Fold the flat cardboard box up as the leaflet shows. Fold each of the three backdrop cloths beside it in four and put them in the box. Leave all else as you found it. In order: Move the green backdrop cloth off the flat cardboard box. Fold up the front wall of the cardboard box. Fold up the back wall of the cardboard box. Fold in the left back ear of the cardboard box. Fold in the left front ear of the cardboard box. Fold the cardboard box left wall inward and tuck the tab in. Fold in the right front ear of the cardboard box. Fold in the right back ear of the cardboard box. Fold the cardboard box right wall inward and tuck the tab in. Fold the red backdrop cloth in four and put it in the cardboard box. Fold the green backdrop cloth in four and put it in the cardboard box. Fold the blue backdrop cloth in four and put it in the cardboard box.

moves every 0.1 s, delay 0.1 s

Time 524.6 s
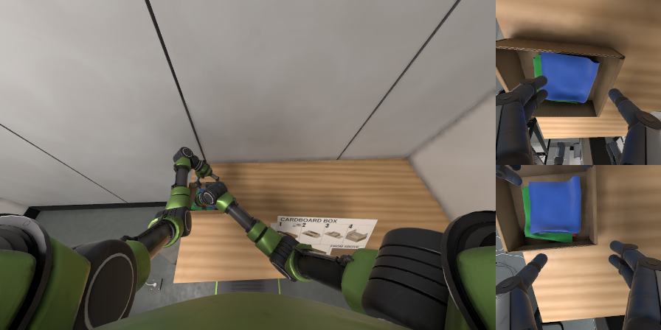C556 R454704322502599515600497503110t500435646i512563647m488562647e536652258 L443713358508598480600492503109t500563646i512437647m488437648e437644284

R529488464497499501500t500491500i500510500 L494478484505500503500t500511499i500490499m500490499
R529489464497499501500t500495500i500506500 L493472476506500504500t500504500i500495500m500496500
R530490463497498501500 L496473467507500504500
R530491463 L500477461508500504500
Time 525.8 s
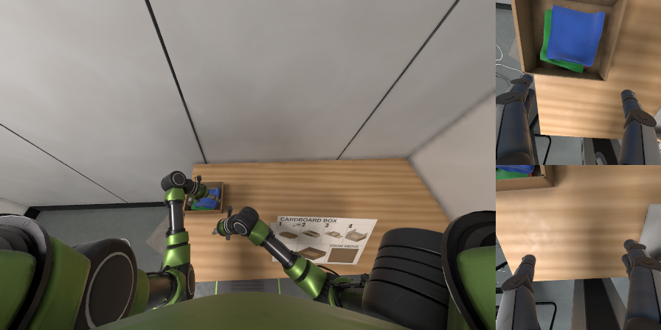C556 R482698288499600507600501506126t500425646i512574647m488574646e568655232 L445699324500600504600500505126t500575646i512426647m488426647e445656238

R530500464497500499500 L512500455
R530500464 L513500455
R530500463497500500500 L514499455501500500500
R531500463 L515500455
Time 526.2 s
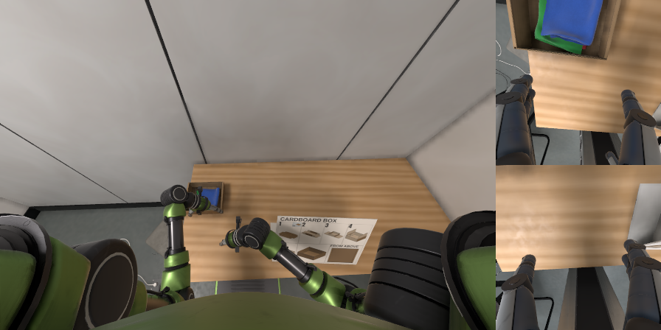C556 R492698276500600504600500506126t500425646i512574647m488574646e579651225 L449699310499600505600501505126t500575646i512426647m488426647e448654222

R531500463497500500500 L516500456
R530500465497500500500 L516500457500499500500
R526499470 L514500463
R520499477498500500500 L511500471
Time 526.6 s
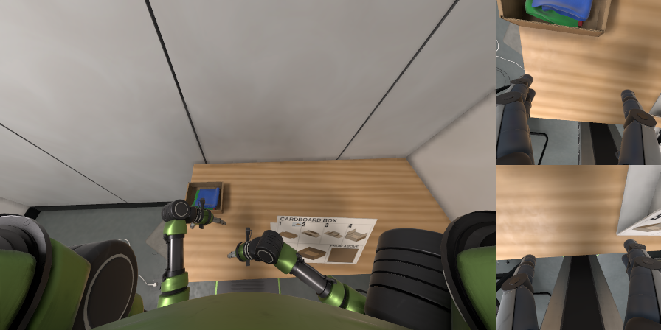C556 R500698266499600501600500506126t500425646i512574647m488574646e588647220 L453700298499600505600501506126t500575646i512426647m488426647e449651211

R513500485 L507500482
hold
hold
hold
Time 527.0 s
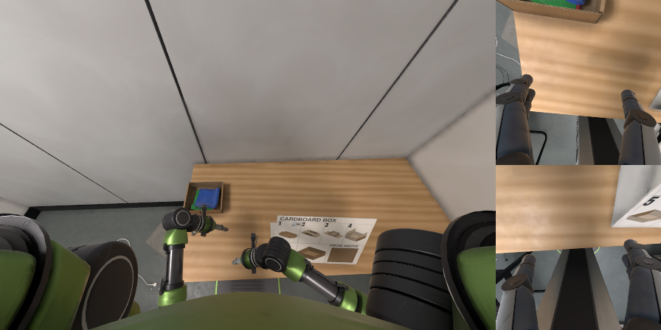C556 R504698261499600500600501506126t500425646i512574647m488574646e595643217 L455700292499600505600501506126t500575646i512426647m488426647e449648203

hold
hold
hold
R499500500 L499500500
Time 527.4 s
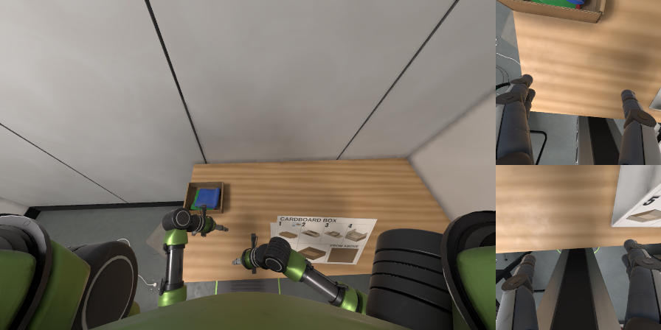C556 R504698261499600500600501506126t500425646i512574647m488574646e596643217 L456700292499600505600501506126t500575646i512426647m488426647e449647203

hold
hold
hold
hold
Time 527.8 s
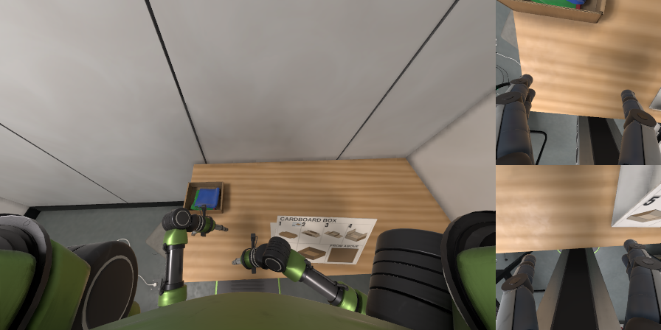C556 R504698261499600500600501506126t500425646i512574647m488574646e595643217 L455700292499600505600501506126t500575646i512426647m488426647e450648203

hold
L500500500
done
